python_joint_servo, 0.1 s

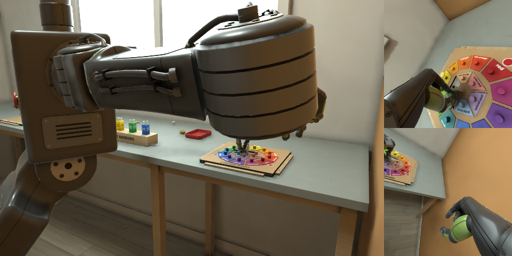R joints 98 80 -83 128 72 -76 50, 427 -310 221, 1 0 -100, 100 0 1, 13, tips 15 27 124, 15 67 125, 7 44 74, -10 40 66, -22 39 60. L joints 68 18 -71 67 32 -72 50, 657 121 42, 1 15 -99, -100 -4 -2, 2, tips 15 -33 124, 16 -55 126, 7 -45 63, -10 -42 56, -22 -41 51. Torso joints 389. Base. Camera -50 -714 372, 48 84 -23, 87 -50 0
right.servo_j([1.713, 1.391, -1.456, 2.230, 1.253, -1.321, 0.869])
right.gripper.move(0.013)
right.move_thumb(0.015, 0.027, 0.124)
right.move_index(0.015, 0.067, 0.125)
right.move_middle(0.007, 0.044, 0.074)
right.move_ring(-0.010, 0.040, 0.066)
right.move_little(-0.022, 0.039, 0.060)
left.servo_j([1.183, 0.313, -1.246, 1.165, 0.559, -1.256, 0.872])
left.gripper.move(0.002)
left.move_thumb(0.015, -0.033, 0.124)
left.move_index(0.016, -0.055, 0.126)
left.move_middle(0.007, -0.045, 0.063)
left.move_ring(-0.010, -0.042, 0.056)
left.move_little(-0.022, -0.041, 0.051)
torso.move(0.389)
base.move(0.000, 0.000, 0.000)

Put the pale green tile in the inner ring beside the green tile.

right.move_index(0.015, 0.066, 0.125)
right.move_little(-0.021, 0.038, 0.059)
left.servo_j([1.176, 0.311, -1.248, 1.161, 0.554, -1.248, 0.875])
left.gripper.move(0.000)
left.move_thumb(0.017, -0.043, 0.121)
left.move_index(0.017, -0.045, 0.123)
left.move_ring(-0.010, -0.042, 0.057)
left.move_little(-0.021, -0.041, 0.051)
